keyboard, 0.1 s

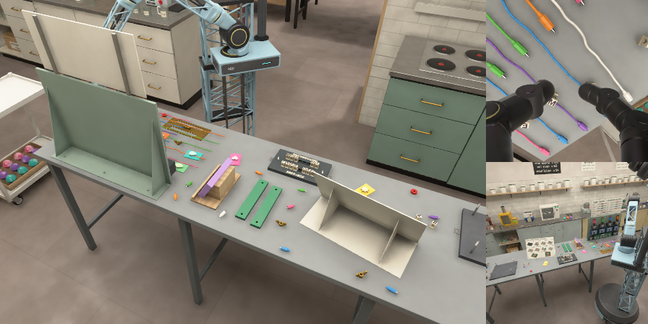R -730 1050 1650, -7 100 -4, -94 -8 -34, 27, tips 0 -26 176, 30 125 157, 0 24 178, -30 122 159. Base. Camera 1192, -1 66 75, 100 1 0

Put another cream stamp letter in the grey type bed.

> a22 f8 w8 x1
